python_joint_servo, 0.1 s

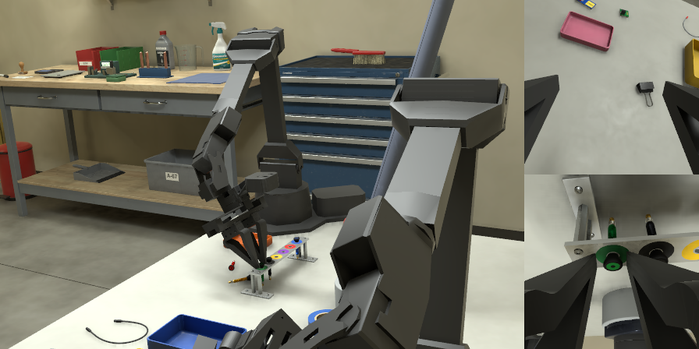R joints 58 8 119 38 53 -104, 163 -110 59, -37 34 -86, -66 -75 -1, 19. L joints -57 -23 135 56 82 85, 308 546 199, 64 -52 -57, -47 -85 24, 66. Camera 289 1048 551, -12 -95 -27, -99 14 -6
right.servo_j([1.020, 0.147, 2.070, 0.661, 0.934, -1.813])
right.gripper.move(0.019)
left.servo_j([-0.995, -0.400, 2.356, 0.973, 1.434, 1.485])
left.gripper.move(0.066)

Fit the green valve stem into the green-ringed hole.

right.servo_j([1.021, 0.146, 2.070, 0.658, 0.936, -1.807])
right.gripper.move(0.026)
